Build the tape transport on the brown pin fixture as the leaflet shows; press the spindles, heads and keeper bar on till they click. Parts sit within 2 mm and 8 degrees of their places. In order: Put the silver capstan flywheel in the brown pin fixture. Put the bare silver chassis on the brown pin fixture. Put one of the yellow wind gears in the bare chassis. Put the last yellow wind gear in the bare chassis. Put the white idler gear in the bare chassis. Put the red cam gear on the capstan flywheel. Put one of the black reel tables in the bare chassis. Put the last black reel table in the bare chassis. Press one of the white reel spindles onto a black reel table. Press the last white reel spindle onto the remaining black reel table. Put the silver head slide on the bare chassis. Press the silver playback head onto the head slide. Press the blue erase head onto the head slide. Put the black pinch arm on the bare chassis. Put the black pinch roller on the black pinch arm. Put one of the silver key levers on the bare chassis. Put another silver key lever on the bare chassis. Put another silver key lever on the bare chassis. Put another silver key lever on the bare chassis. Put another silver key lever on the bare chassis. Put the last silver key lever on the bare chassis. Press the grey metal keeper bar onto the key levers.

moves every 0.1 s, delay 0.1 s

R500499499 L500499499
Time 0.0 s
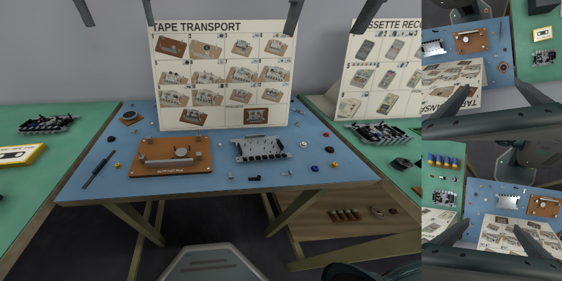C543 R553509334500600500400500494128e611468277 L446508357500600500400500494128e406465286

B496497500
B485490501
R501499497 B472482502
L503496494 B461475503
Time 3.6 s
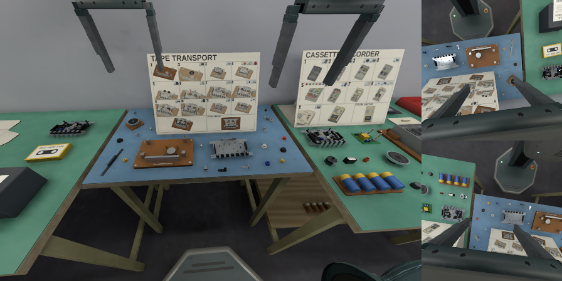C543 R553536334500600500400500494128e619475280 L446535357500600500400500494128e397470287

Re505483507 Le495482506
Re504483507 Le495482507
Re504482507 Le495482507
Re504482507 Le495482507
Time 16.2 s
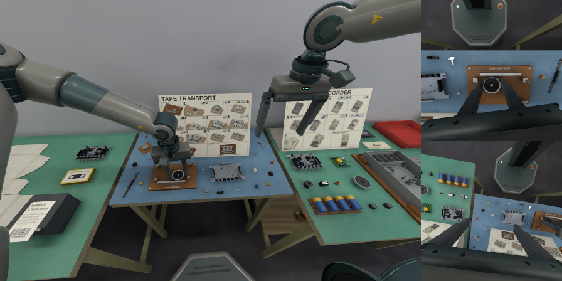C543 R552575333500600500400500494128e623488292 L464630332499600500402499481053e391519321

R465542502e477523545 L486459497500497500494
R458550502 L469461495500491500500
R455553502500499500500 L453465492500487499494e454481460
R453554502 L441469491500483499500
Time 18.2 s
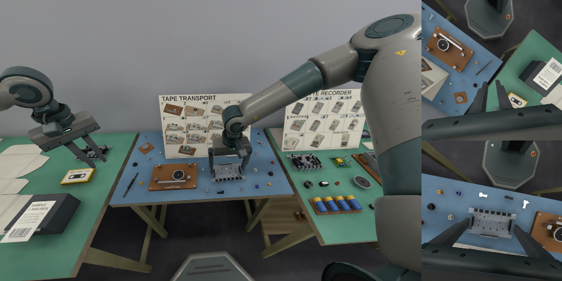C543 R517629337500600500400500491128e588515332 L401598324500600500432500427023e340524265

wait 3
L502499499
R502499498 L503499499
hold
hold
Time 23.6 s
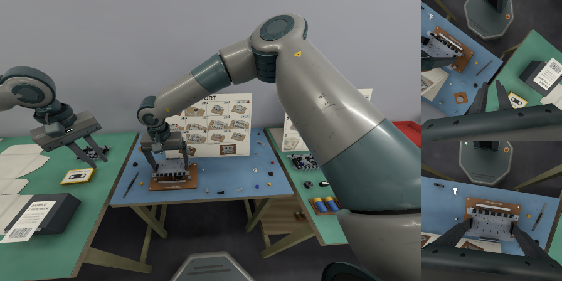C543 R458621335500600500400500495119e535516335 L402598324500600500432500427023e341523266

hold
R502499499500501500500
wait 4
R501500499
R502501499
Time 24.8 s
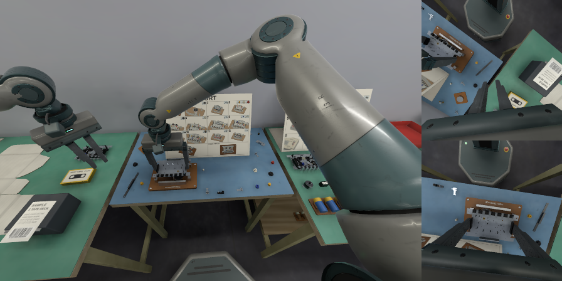C543 R458622335500600500400500496119e535517335 L402598324500600500432500427023e341523266

R501506499
R501505499
R501505499
R501505499
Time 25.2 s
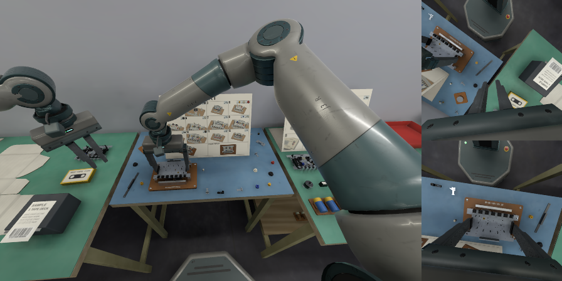C543 R458624335500600500400500496119e534518335 L402598324500600500432500427023e341523266

R501506499
R501506499
R501506499
R501505500
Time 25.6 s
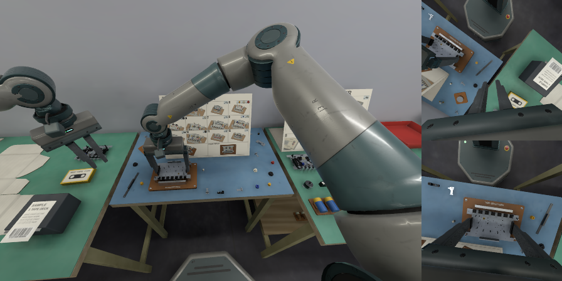C543 R458627335500600500400500496119e534520336 L402598324500600500432500427023e341523266

hold
hold
hold
R501500499500501500510
hold
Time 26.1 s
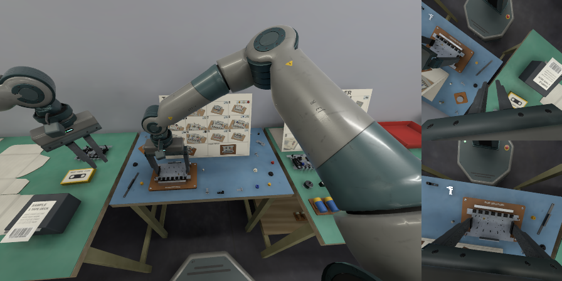C543 R458628335500600500400500496119e533520336 L402598324500600500432500427023e341523266

hold
hold
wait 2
R501487499e501491497 L509506500
R505476498500502500490 L518514500
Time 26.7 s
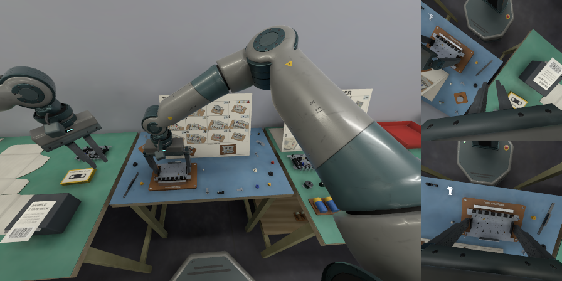C543 R458627335500600500400500496128e533520336 L403598324500600500432500427023e341523266

R521470496498510501500 L530525501
R541475493495519501477 L538532501e518497537
R559484491492528501500 L544538502
R569493490490534502487e570490503 L544540502
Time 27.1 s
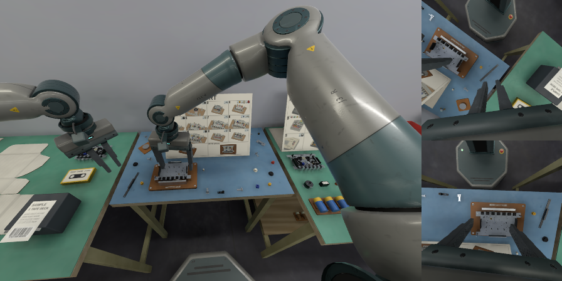C543 R467619334499600497401499511105e541513335 L413607325500600500432500427023e345523274

R573498488489536503500e579493500 L535539501
R574500488489537504487e584495495 L525536500
R573499487490537505500 L514530499
R572499488491537506487 L508525499
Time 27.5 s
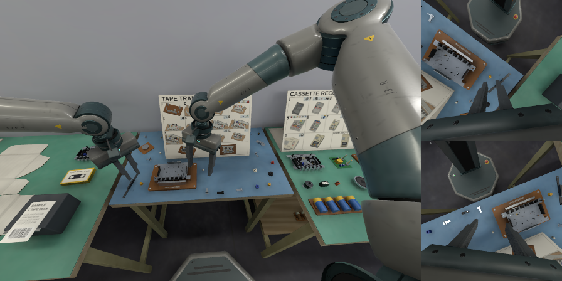C543 R494619329489598486417499556079e575509333 L424622325500600500432500427023e353525290

R572499489491537507500e596504473 L504521499
R572500490492537508487e597506464 L502519499
R572500491493537508500e598510454 L501518499
R572499492495537509487e597514443 L500516499e500515505
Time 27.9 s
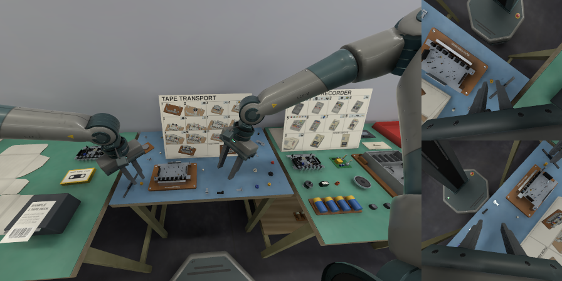C543 R516619327475596485446499584053e600509325 L424629325500600500432500427023e353529292

R571499493496537509500e595520433 L501511499e500513504
R569499494497536510488e590526424
R563500494498533509500
R557501495499529508500
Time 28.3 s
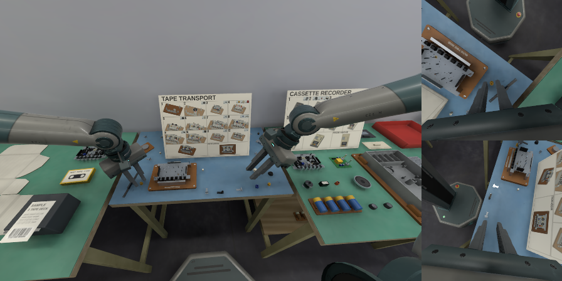C543 R543618324457590498493499600028e641518294 L424633325500600500432500427023e353532293

R549505496499525506496e555548428
R539513498500520505500e539550442
R527520498500514503500e525543461
R515523499e512532482
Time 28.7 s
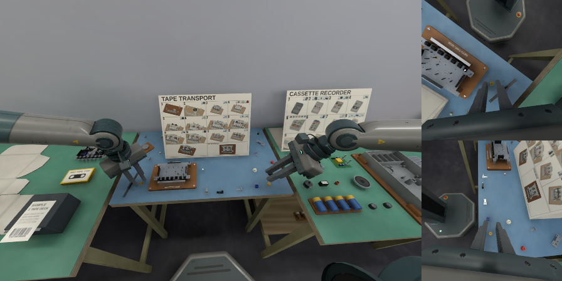C543 R557622323450586510519500598024e657535272 L424632326500600500432500427023e353532293

R507523499e504521497
R502521500e500515505
R500517500e500512505 L499500499
R500510499
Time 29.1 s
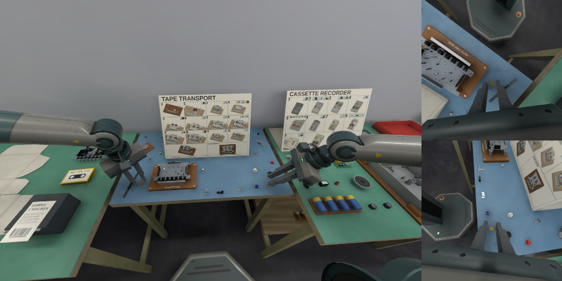C543 R559629323451586510521500598024e658541270 L424633326500600500432500427023e353533293

R500504499
hold
hold
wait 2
R498499499 L499500500
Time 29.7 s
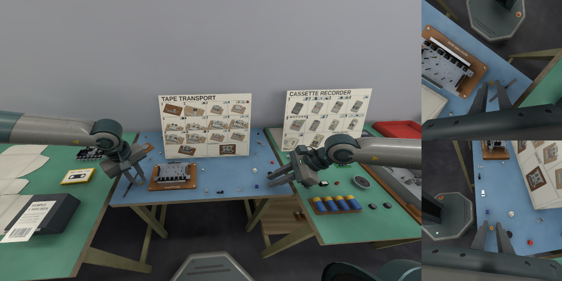C543 R559631323451587510521500598024e658543271 L424633326500600500432500427023e353533293

L498500500
hold
L499499499
hold
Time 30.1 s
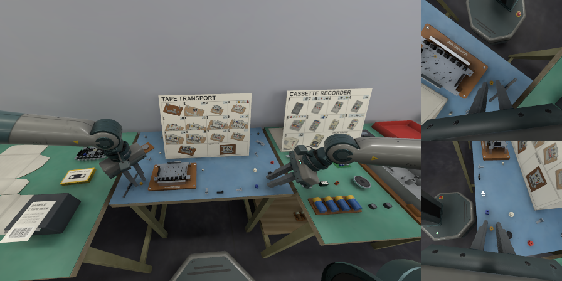C543 R559631323451587510521500598024e658543271 L424633326500600500432500427023e353533293

hold
R500499500 L500503499
L500507499500501500495
L500510499
L500509500
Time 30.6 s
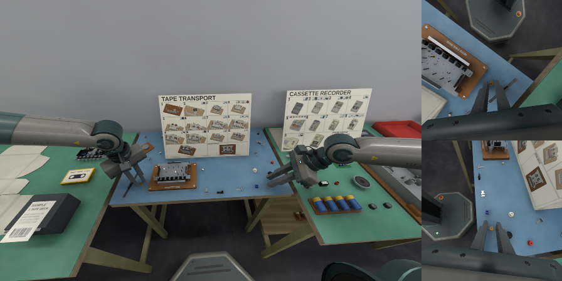C543 R559631323451587510521500598024e658543271 L424635326500600500431500427018e353534294

L500506499
hold
hold
hold
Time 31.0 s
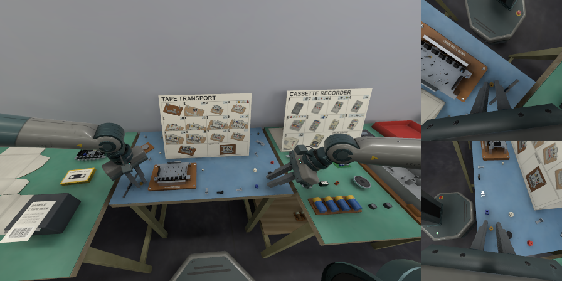C543 R559631323451587510521500598024e658543271 L424636326500600500431500428018e353535294

L499499500500500500482
hold
hold
L500499499
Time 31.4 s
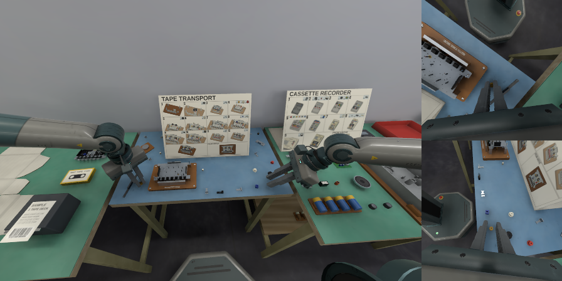C543 R559631323451587510521500598024e658543271 L424636326500600500431500428010e353535294

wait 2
L500489499
L500478499
L502466500500498500500
L507461502500495500500e505479499
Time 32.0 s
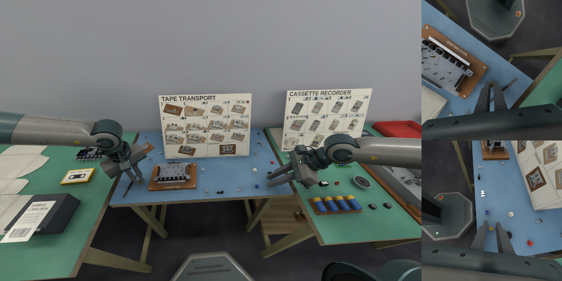C543 R559631323451587510521500598024e658543271 L424630326500600500431500427010e352532292

L522465511500486500500e518476515
L537474520499477500500e532478532
L549485526499470500500e544482544
L552492528500468500500
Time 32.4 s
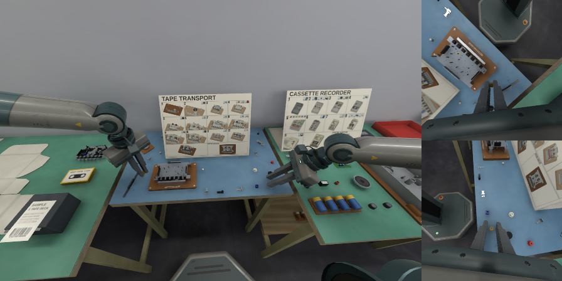C543 R559631324451587511521500598024e658543272 L435620332500600499450499413010e362524301

L544499522501473500500
L532503516501480499500
L517509508501488499500
L506513503
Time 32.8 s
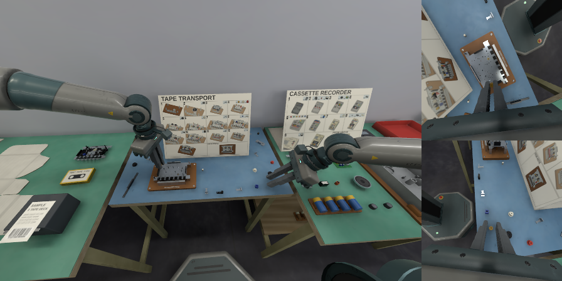C543 R559631323451586510521500598024e657543271 L447621338500600499475499403010e373523311

L501511500
R499499499
hold
L499499499
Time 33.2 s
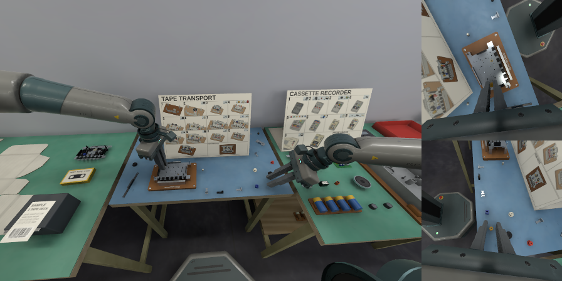C543 R559631323451586511521500598024e658543271 L448624338500600500477500403010e374525312

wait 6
L499500499
L499501500
L499502500
L499503500
L499504500
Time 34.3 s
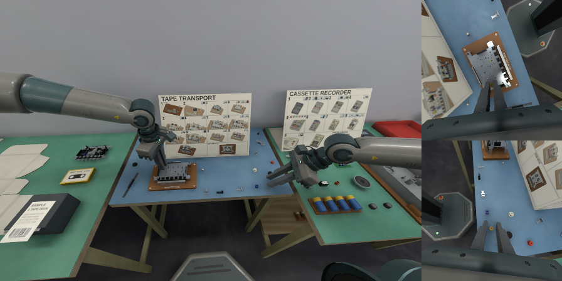C543 R559631323451586510521500598024e658543271 L448625339500600500477500403010e374525312

L499505499
L499505499
L499505499
L499505499
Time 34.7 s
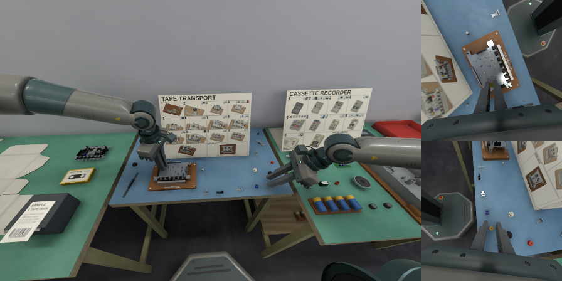C543 R559631323451586510521500598024e658543271 L448626339500600500477500403010e374527312

L500505499
L500504499
hold
L499500499
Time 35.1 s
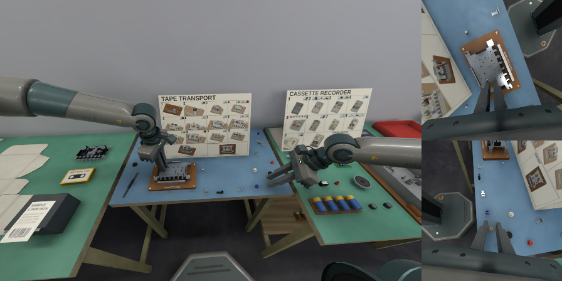C543 R559631323451586510521500598024e658543271 L448628339500600500477500403010e374527313

hold
hold
L499500499500500500510
L499500499500500500503
hold
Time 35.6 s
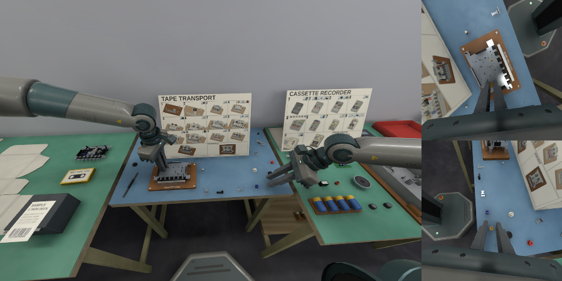C543 R559631323451586510521500598024e658543271 L448628339500600500477500403020e374528313

hold
hold
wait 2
R499503499500501500497 L499488499e501491498
R499506500500501500494 L497477499500499500503e498485494
